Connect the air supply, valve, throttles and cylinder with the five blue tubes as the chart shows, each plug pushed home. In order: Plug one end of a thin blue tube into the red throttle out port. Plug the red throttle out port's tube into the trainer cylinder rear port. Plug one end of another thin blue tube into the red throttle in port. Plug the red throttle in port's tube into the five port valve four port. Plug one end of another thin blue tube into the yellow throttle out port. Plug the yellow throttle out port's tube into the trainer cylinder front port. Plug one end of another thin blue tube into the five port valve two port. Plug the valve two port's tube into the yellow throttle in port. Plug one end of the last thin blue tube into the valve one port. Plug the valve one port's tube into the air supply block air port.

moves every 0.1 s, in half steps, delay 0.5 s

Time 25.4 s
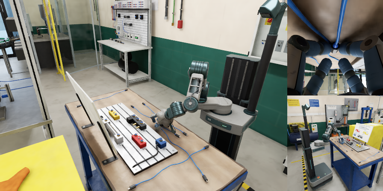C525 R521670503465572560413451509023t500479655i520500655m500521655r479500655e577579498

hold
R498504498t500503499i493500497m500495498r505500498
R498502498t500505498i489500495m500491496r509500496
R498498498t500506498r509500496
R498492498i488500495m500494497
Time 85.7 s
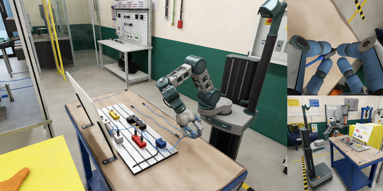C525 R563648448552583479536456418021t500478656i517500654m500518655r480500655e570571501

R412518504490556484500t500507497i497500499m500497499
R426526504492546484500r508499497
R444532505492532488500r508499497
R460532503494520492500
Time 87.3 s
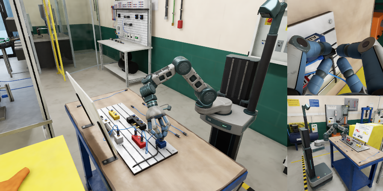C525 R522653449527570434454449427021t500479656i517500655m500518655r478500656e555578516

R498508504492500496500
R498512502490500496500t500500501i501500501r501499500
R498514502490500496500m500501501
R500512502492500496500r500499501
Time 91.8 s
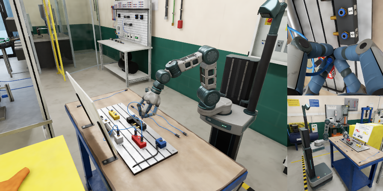C525 R499646488465593486587526459007t500483654i510500652m500509651r485500654e589562513

hold
R494512514500500498500
R489524526502500498500
R491526522
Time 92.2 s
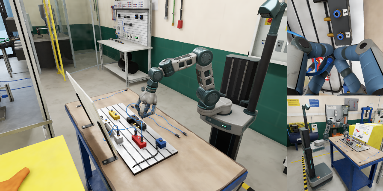C525 R498647488473596489589520460007t500483654i510500652m500509651r485500654e583563512

R498522508
R502518500
R500514500
R500512500
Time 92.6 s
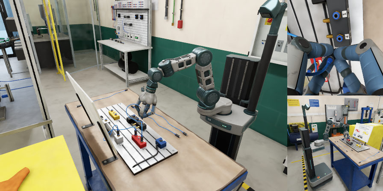C525 R497650492474596490590520460007t500483654i510500652m500509651r485500654e581564513

R500510500
R500514500
R500516500
R500514498t500525484i470500475m500472478r536500472
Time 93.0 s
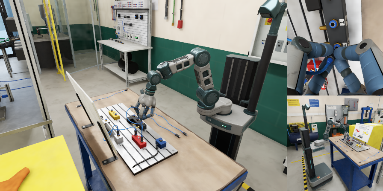C525 R497653492474596490590520460007t500483654i510500652m500509651r485500654e579564513

Rt500528481i466500470m500468473r539500467
R500510500500500498500t500530478i463500465m500465468r543500461
hold
hold
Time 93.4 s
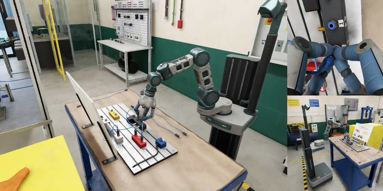C525 R497655492474596490590520460007t500483654i510500652m500509650r485500654e579565513

R500516500i463500466
R502524500
R502530500
R502534500
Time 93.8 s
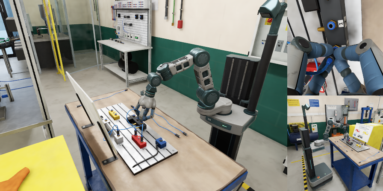C525 R497655492474596490590520460007t500483654i510500651m500508650r485500654e579565513

R504530500
hold
hold
R502522500
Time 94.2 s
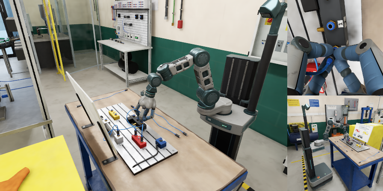C525 R497657492473596490589521460006t500483654i509500651m500508650r485500654e578565513

R502514500t500524485i470500476m500473478r534500473
R500508500t500508496i489500493m500490494r513500493
R500502500t500499500i501500500m500501500r499500500
R500500500t500497500i503500500m500503500r497500500
hold
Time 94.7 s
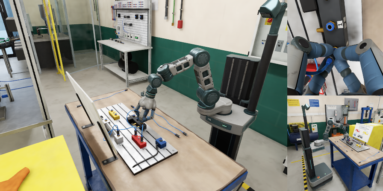C525 R497657492472595489589521460006t500483654i509500651m500508650r485500654e578565513

hold
hold
hold
Rt500490501i512500502m500512503r491500501
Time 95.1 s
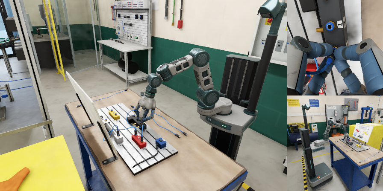C525 R497657492474596490590520460010t500481655i511500652m500510651r483500655e578565513

Rt500487502i515500504m500516505r488500502
Rt500491503i515500505m500516506r489500503
Ri510500504m500511504r493500502
R502492500t500499501i506500502m500507502r496500501
R506476502i504500501m500504501
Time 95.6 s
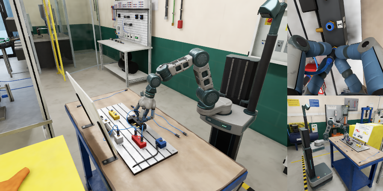C525 R497657492474596490590520460023t500475655i518500653m500517652r478500655e578565513

R510458504m500503501
R514444506
R516432506
R520420507
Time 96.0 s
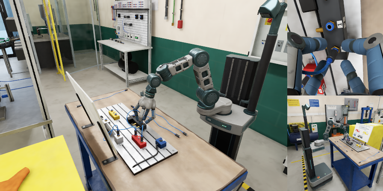C525 R497656492475596490590520460043t500468657i530500657m500530657r469500657e578565513

R526418509t500503499i495500498m500495498r504500499
R536426513t500514495i479500491m500479491r520500492
R544446515t500506498i491500497m500490497r509500497
R548474515t500515493i477500489m500477489r523500489e550494501
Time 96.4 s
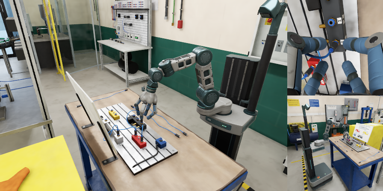C525 R500645493474596490590520460046t500467657i532500657m500532657r468500657e585563515

R538492511t500494503i510500505m500510505r490500505
R520500505
Ri516500507
hold
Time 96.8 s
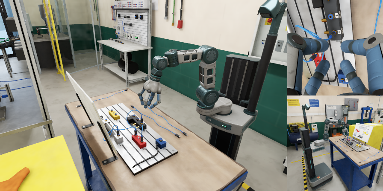C525 R507629496474596490590520460024t500477654i519500652m500519653r480500653e594561517

hold
Rr499500500 B496500500
B484500500
B471500499
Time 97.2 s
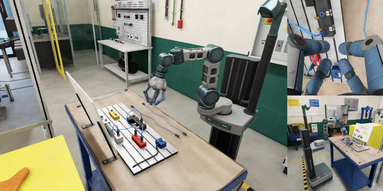C525 R512628498474596490590520460036t500472657i526500656m500526657r473500657e600560517

B466500499
B473500499
hold
B499500496
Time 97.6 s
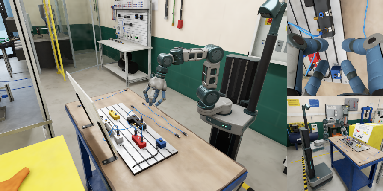C525 R515629500475596490590519460039t500471657i529500657m500529657r470500658e602560519

B501500490
B500500484
B500500478
R498500500 B500500472
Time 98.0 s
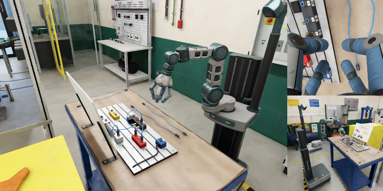C525 R523628508474596490590520460039t500471657i529500657m500529657r470500658e610560526

B500500466
B500500460
R500500502 B500500455
B500500450
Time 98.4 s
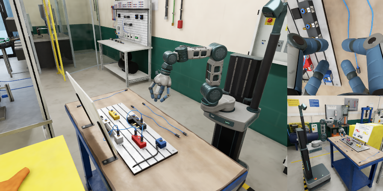C525 R520628513474596491588520456039t500471657i529500657m500529657r470500658e608560528

B500500446
B500500441
B500500437
B500500433
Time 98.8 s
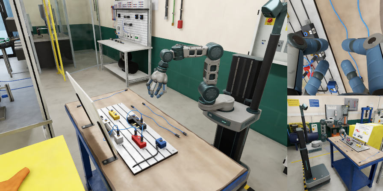C525 R515628533473596495581520444039t500471657i529500657m500529657r470500658e605560535

B500500430
R500500502 B500500426
B500500424
B500500421
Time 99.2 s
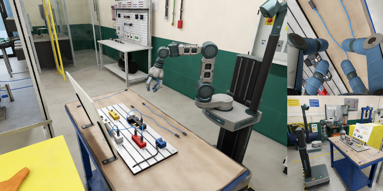C525 R513628557473596499571520432039t500471657i529500657m500529657r470500658e602560545

B500500419
B500500418
B500500417
R502500500500502500500 B500500416
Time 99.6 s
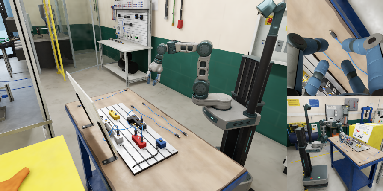C525 R516628590473596505554520418039t500471657i529500657m500529657r470500658e600560558

B500500416
B500500417
B500500418
B500500419
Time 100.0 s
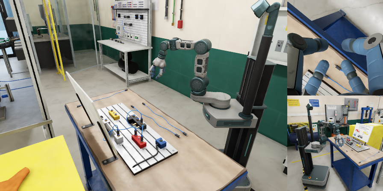C525 R529628624475596512531520407039t500471657i529500657m500529657r470500658e602560573

B500500421
B500500424
R498498500 B500500427
B500500429
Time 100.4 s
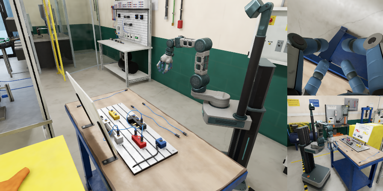C525 R554628659480596519503520402039t500471657i529500657m500529657r470500658e608560587

B500500433
B500500437
B500500442
R500500498 B500500446
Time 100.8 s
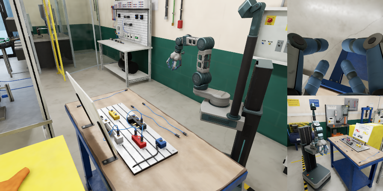C525 R577628678484596522482520404039t500471657i529500657m500529657r470500658e616560598

B500500451
B500500456
R498500500 B500500462
B500500467
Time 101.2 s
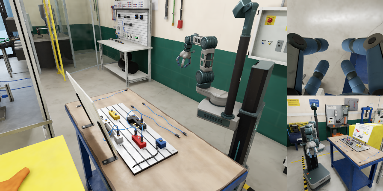C525 R602628692489596525464520409039t500471657i529500657m500529657r470500658e625560606

R498500500500498500500 B500500473
B500500479
B500500485
R498500500 B500500491
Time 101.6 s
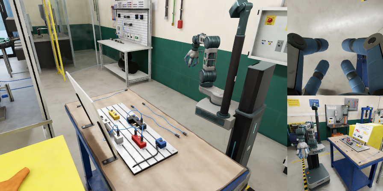C525 R621628698492596526451520415039t500471657i529500657m500529657r470500658e632560610

B501500497
B506500500
R500500500 B515500500
B526500500
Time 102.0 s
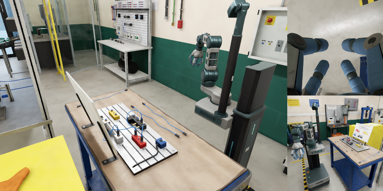C525 R631628701494596527446519418039t500471657i529500657m500529657r470500658e636560611

B536500500
B545500500
B552500499
B557500499
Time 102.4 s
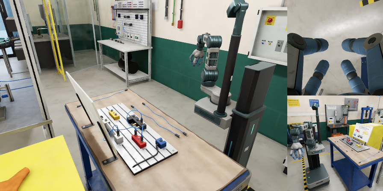C525 R630628703494596527446520418039t500471657i529500657m500529657r470500658e634560614

B561500499
B564500499
B566500499
B565500499
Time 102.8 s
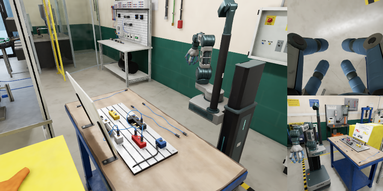C525 R618628722494596527446520418039t500471657i529500657m500529657r470500658e624560630

B562500499
B558500499
B552500499
B545500499
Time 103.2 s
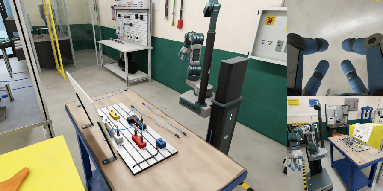C525 R605628744494596527445520419039t500471657i529500657m500529657r470500658e609560654

B537500499
B528500499
B518500500
hold
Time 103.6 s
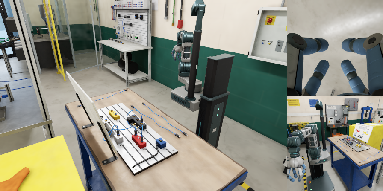C525 R591628766495596527445519419039t500471657i529500657m500529657r470500658e595560677

B501500503
B501500509
B503500517
B504500525
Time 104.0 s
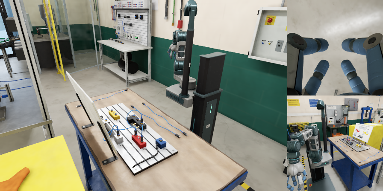C525 R585628777495596527445519419039t500471657i529500657m500529657r470500658e588560688

R498500498 B504500531
B505500536
B507500542
B508500548
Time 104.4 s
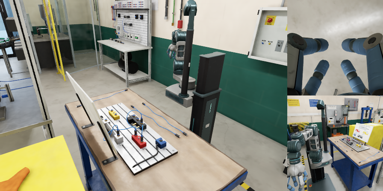C525 R581628777494596527447519417039t500471657i529500657m500529657r470500658e587560688

R498500500 B509500554
B510500559
B511501563
B511501568
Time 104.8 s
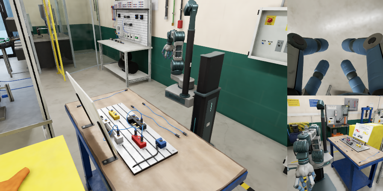C525 R561628774490596526458519411039t500471657i529500657m500529657r470500658e579560687

B512501571
B512501574
R498500500 B513501577
B513501580
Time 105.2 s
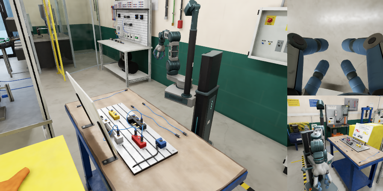C525 R536628768486596524473519406039t500471657i529500657m500529657r470500658e568560684

B513501581
B514501582
B514501583
B514501583
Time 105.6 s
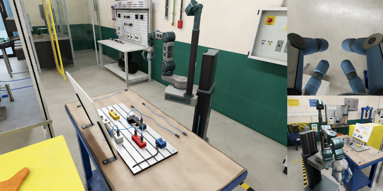C525 R504628751481596520495519402039t500471657i529500657m500529657r470500658e554560677

B513501582
B513501580
B513501579
B513501576
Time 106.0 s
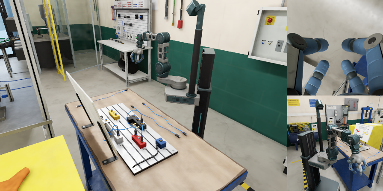C525 R474628726477596515520519404039t500471657i529500657m500529657r470500658e541560666

B512501573
B511501569
B511501565
B510501561
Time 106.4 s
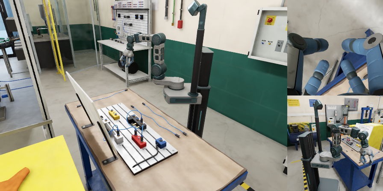C525 R452628693474596509543519412039t500471657i529500657m500529657r470500658e531560652

B509501556
R502498502 B508501550
B508501544
B507501538
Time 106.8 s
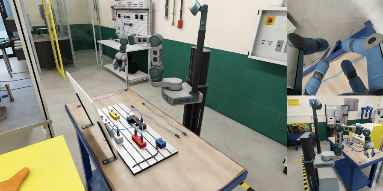C525 R439628658473596502563520425039t500471657i529500657m500529657r470500658e526560639

B505501532
R500500502 B504501526
B503501520
B502501513
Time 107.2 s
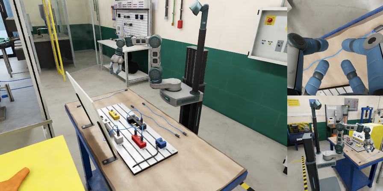C525 R435628635473596498574520435039t500471657i529500657m500529657r470500658e524560628

R500500502 B501501506
hold
hold
hold
